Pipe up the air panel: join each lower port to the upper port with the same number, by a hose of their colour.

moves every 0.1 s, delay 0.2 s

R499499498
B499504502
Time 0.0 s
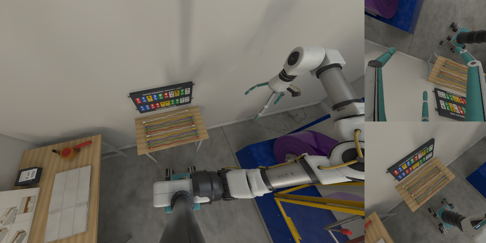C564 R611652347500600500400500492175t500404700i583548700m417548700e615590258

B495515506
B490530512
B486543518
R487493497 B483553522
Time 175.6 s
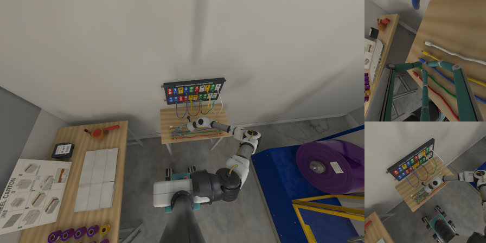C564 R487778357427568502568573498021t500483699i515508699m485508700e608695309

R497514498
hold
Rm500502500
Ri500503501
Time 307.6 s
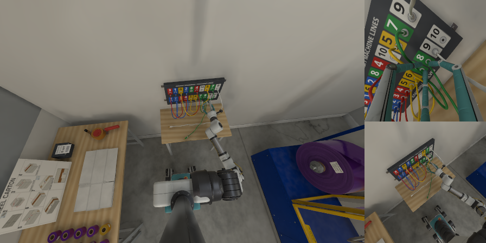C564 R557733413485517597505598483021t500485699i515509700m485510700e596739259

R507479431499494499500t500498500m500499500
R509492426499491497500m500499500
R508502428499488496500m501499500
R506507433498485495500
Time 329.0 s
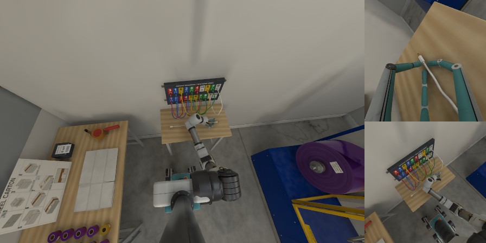C564 R578783384569568523435573479020t500483700i515506699m485506699e546746280

hold
Rt500508498
Rt500507498
Rt500505499
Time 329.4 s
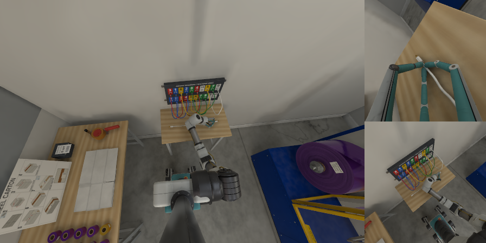C564 R578784384569568523435573479005t500487701i507500696m493500696e546746280

Rt500507498
Rt500505498
Rt500504499
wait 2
R497488499
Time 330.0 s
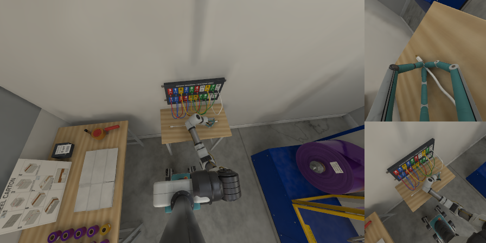C564 R578784384569568523435573479005t500487701i507500696m493500696e546746280

R494477499
R491468498
R490467498
R493476498
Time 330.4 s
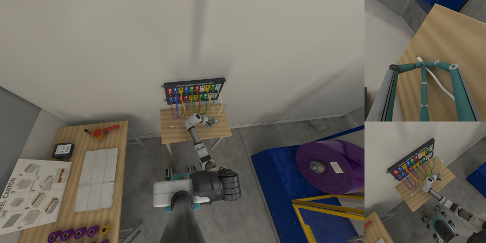C564 R577780384569568523435573479005t500488701i507500696m494500696e546746280

R496486498
hold
hold
hold
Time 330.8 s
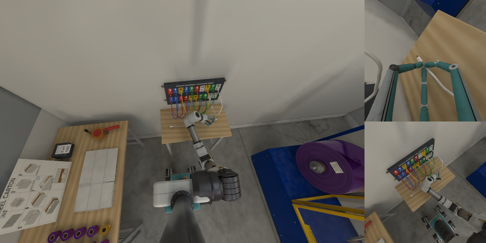C564 R575773383569568523435573479005t500488701i507500696m493500696e544746281

R501495496501494499500
R503492492502487499500
R506488486503479500500e527514459
R508484484505474501500
R513481484508470501500
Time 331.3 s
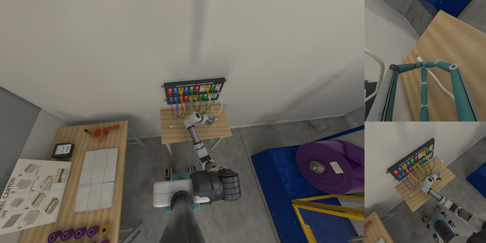C564 R575772383568568527437573476005t500488701i507500696m493500696e547747278

R518478485511469502500
R524474486513469504500
R529469487513469504500
R536462489512468501500
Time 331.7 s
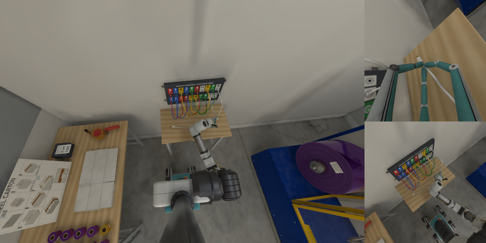C564 R578767380555566552445575463005t500488701i507500696m493500696e561751261

R541457491510468496500e590464448
R540457496506469491500
R534461501503470489500
R524468509500471489500
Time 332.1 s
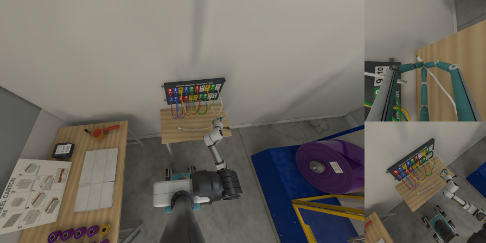C564 R588756378530558576459579456005t500488701i507500696m493500696e587745241

R515476516498471490500
R502485527496472492500e563438522
R492493537495474493500
R482498545495479495500
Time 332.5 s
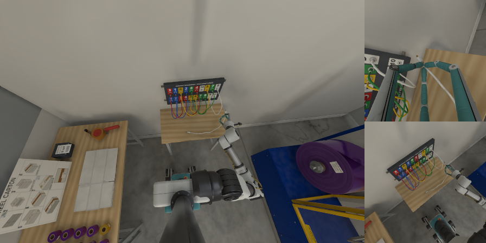C564 R595745381510554583485584447005t500488701i507500696m493500696e613726236

R477500549496485497500e515476556
R473500551498491499500e496497557
R470499551e482512556
R470498547e476516551
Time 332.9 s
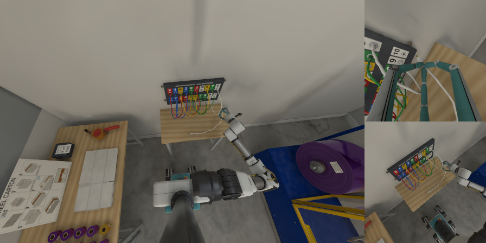C564 R590744394492559581505581442005t500488701i507500696m493500696e626712251

R473497541e476515544
R481498528
R489498514
hold
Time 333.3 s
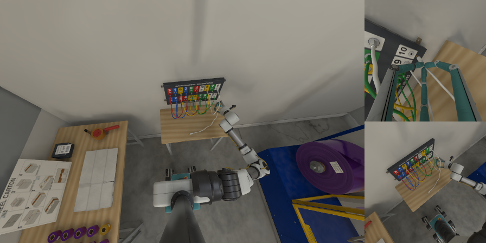C564 R581744410489559580507580441005t500488701i507500696m493500696e619716268

hold
R499498499
hold
hold
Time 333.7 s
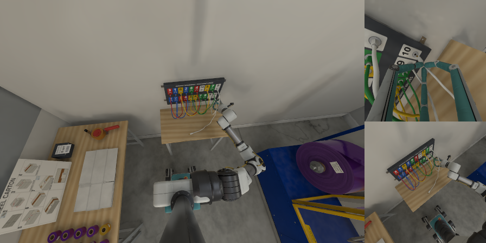C564 R579744414489559580507581441005t500488701i507500696m493500696e617717272

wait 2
R500495501
R501492502
R500493503
R499496503
R497500503
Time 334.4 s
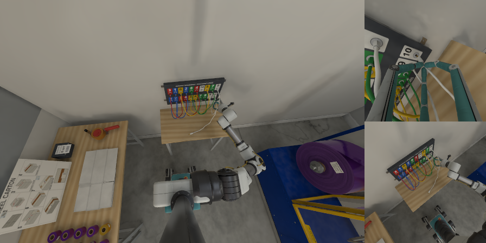C564 R579743415489559580507581441005t500488701i507500696m493500696e617717272

R497501503
R497501504
R497500505
R498499504
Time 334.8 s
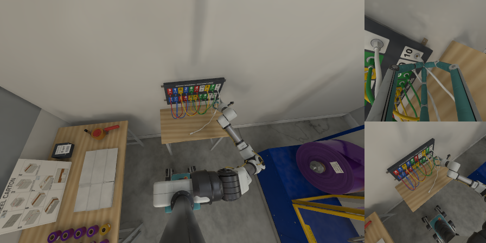C564 R579743416489559580507581441005t500488701i507500696m493500696e617717273

hold
hold
hold
hold
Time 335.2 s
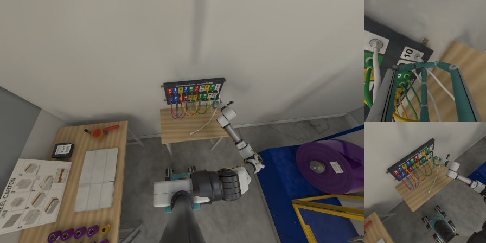C564 R578743417489559580507581441004t500488701i507500696m493500696e616717275

hold
R499500501506500500500
R499502501513500501500
R499505500518500502500
R499505500521500502500i482494492
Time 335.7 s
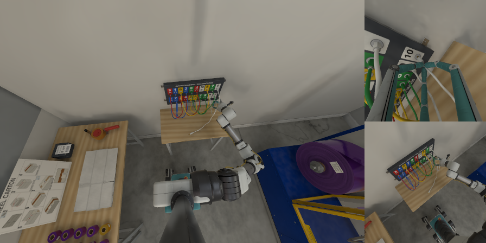C564 R578743418489557581507582443004t500488701i507500696m493500696e616718274

R499505501521500502500e467539471
R499506502521500502500e459541473
R499506503522500502500e454540477
R499506503521501502500
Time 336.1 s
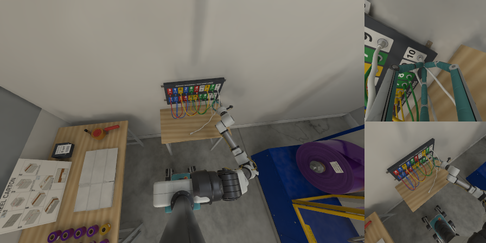C564 R578744419488538592505593462004t500488701i507500696m494500696e609727266

R499504505515501501500
R498501510
R498499513504500500500
R498498514
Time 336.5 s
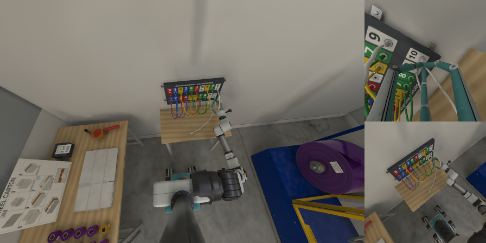C564 R578745420488519597503598481004t500488701i507500695m494500695e595739260

R498497513
R498497512t500504499
hold
Rt500505499
